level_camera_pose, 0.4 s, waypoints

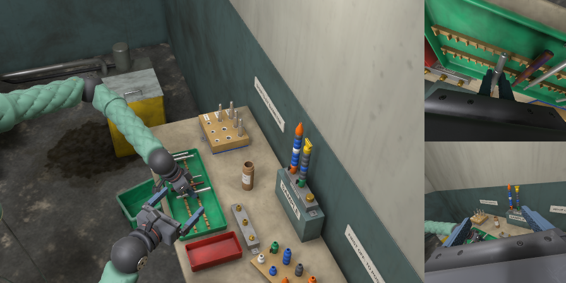R -98 1037 808, 57 7 82, 82 -2 -57, 110. L -95 1402 1130, 47 88 4, -33 13 93, 15. Base. Camera 1459, -1 71 71, 100 2 0
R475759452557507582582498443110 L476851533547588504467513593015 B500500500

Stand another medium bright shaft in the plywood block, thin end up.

L481840547552585491439544567000
